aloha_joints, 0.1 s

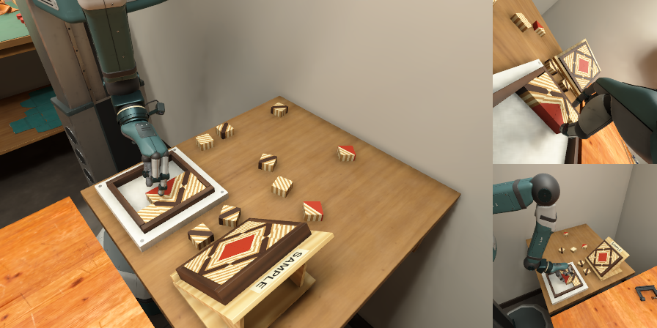R joints 22 74 131 -80 -20, 422 -145 60, 23 -32 -92, 96 -10 27, 26, tips 15 19 124, 15 75 125, 6 43 73. Torso joints 899. Base. Camera 913 -381 575, -51 54 -67, 73 68 0
[0.388, 1.284, 2.295, -1.397, -0.349, 0.27, 0.015, 0.019, 0.124, 0.015, 0.075, 0.125, 0.006, 0.043, 0.073, 0.899, 0.000, 0.000, 0.000]

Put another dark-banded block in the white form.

[0.323, 1.199, 2.289, -1.280, -0.432, 0.28, 0.015, 0.017, 0.125, 0.015, 0.075, 0.126, 0.006, 0.044, 0.073, 0.899, 0.000, 0.000, 0.000]
